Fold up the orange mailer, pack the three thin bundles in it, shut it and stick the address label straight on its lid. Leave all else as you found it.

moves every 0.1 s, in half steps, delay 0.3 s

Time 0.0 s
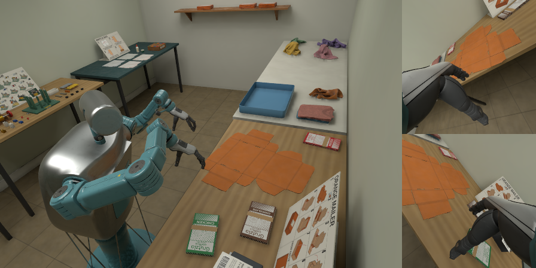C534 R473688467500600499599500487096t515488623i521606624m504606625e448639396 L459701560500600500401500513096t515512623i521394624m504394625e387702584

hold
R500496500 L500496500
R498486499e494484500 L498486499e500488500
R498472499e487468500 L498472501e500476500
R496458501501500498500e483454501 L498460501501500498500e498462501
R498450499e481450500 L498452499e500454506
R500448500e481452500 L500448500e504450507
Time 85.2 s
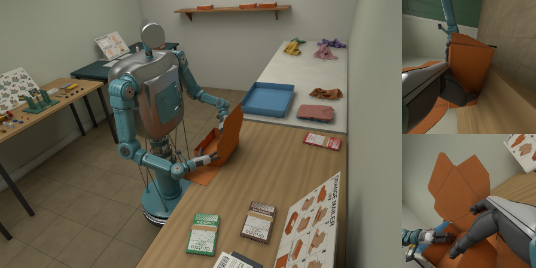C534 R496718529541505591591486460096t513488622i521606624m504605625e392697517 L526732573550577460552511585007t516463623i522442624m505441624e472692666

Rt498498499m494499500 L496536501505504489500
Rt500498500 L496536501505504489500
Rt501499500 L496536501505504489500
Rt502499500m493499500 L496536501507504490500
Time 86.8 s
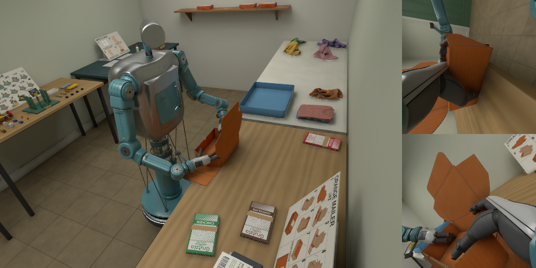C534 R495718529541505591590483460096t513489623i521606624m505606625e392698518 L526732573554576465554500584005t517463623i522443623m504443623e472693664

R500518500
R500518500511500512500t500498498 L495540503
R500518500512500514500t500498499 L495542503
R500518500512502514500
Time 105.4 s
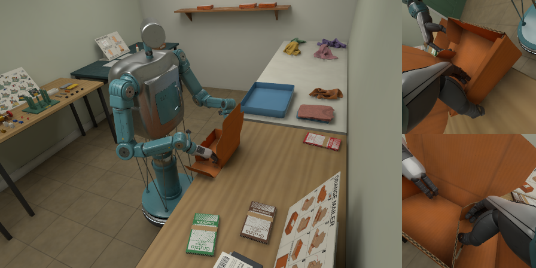C534 R495728526518589542592500460040t515519624i521574625m504574625e392697516 L528731563539592497548482586074t516498624i521409626m504408625e484693640

R471498445
R469492443502500501500
R474462448507500498500i501500500 Li503491498
R473430452514502494500
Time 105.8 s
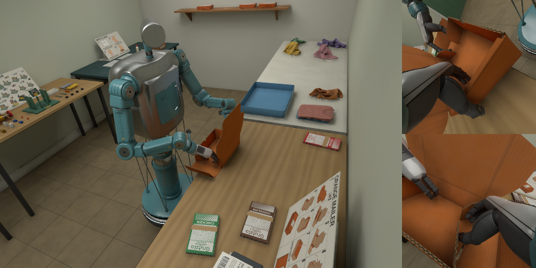C534 R492728520518589542592500460040t515519625i521574625m504574625e388695511 L528731563539592497548482586074t516498624i521409626m504408625e484693640

R457424456522510488500
R434442455527518485500e415474499 Li502491499
R411476456531528480500e384470531
R394506457534534477500e368460556
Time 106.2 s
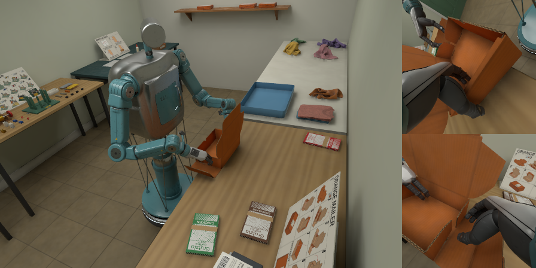C534 R485718510522585547591500459040t515519625i521574625m504574625e379690503 L528731563539592497548482586074t516498624i522408625m504408625e484693640

R389528460534536477500e375452568
R396544464531534480500e404452567
R429576487520524489500
R462596509507512496500
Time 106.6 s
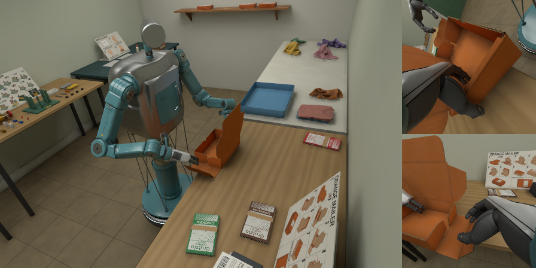C534 R466713501544568558581499441040t515519625i521574625m504574625e354682512 L528731563539592497548482586074t516498624i521408625m504408625e484693640

R487570515
R496530505
hold
hold
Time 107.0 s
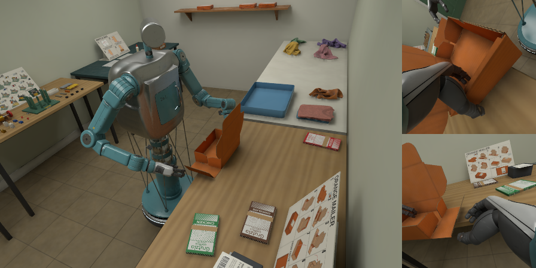C534 R454728500558557558571500430040t515519625i521574625m504574625e349681522 L528731563539592497548482586075t516498624i521408625m504408625e484693640

R514526529
R525552554
R530558553
R528548540 Li501492499
